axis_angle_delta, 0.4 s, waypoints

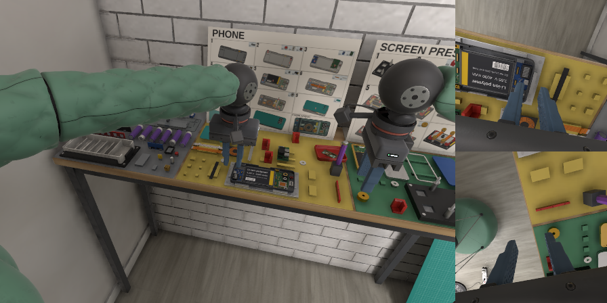R 660 167 104, 0 0 -100, 100 2 0, 40. L 703 464 49, 0 0 -100, -3 100 0, 21. Camera 190 362 488, 77 17 -62, 24 -97 3

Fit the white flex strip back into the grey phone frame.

right position: 0.1 0.0 -0.1; rotation: -0.53 0.84 0.11 0.1
left position: 9.1 8.8 -0.1; rotation: -0.11 0.11 -0.99 0.5; gripper: 7.4
